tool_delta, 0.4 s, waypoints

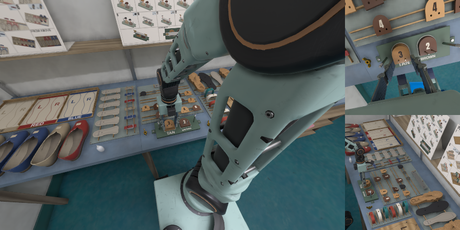R -14 498 351, 0 100 0, 97 0 25, 54. Base. Camera 553, 0 77 64, 100 0 0

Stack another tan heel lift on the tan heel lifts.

R500500509500500500490
